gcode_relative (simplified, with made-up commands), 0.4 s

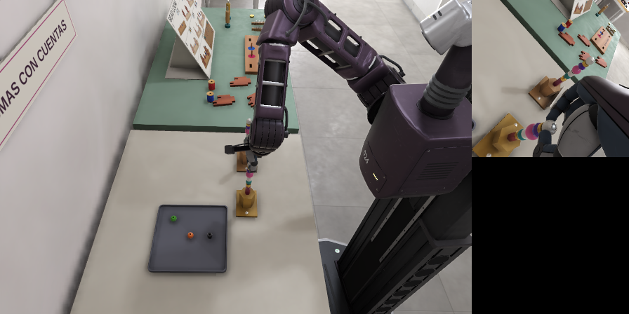R 394 -87 174, 0 14 -99, 2 -99 -14, 6, tips 15 24 91, 15 47 92, 6 38 53, -8 36 47, -18 35 43. Base. Camera 501 466 832, -8 -66 -74, -100 9 3

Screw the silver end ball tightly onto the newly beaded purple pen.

G91 G1 X-2.0 Y1.3 Z0.2 A0.1 B0.3 C-37.5 S0.0
